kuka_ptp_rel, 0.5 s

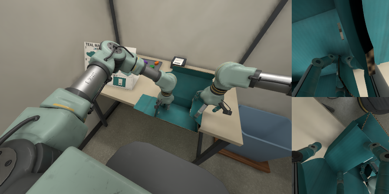R joints 100 24 -107 95 115 -84 -6, 544 -85 131, 14 4 -99, -21 98 1, 104, tips 0 -58 147, 55 35 145, -50 29 147. L joints 95 20 -124 87 103 -64 12, 566 116 14, 17 0 -99, -24 97 -4, 0, tips 0 10 142, 6 -3 143, -4 -3 142. Torso joints 337. Base. Camera 97 33 592, 62 29 -73, 42 -91 0

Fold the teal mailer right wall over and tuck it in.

R: PTP_REL {A1 -1.11, A2 4.93, A3 -3.74, A4 25.95, A5 -26.50, A6 2.29, A7 23.19}
R: GRIP(101.0)
R: SET_index({index_x -4.7, index_y -5.5, index_z 1.5})
L: PTP_REL {A1 -0.03, A2 0.01, A3 0.01, A4 -0.05, A5 0.03, A6 0.01, A7 -0.07}
L: GRIP(8.4)
